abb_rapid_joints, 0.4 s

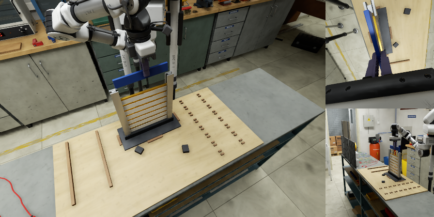R joints 60 114 -54 118 131 -105 -48, 553 55 354, -1 3 -100, 86 50 0, 7. Torso joints 671. Base. Camera 1018 149 695, -66 -5 -75, -6 100 -2
MoveAbsJ [60.5,113.6,-54.2,118.5,130.8,-104.8,-48.2], vmax, fine, tool0;
g_MoveTo 7.1;
Set_torso [671.0];
Set_base [0.0,0.0,0.0];

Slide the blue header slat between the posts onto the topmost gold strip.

MoveAbsJ [60.4,112.8,-55.3,119.8,129.7,-103.8,-47.4], vmax, fine, tool0;
g_MoveTo 0.0;
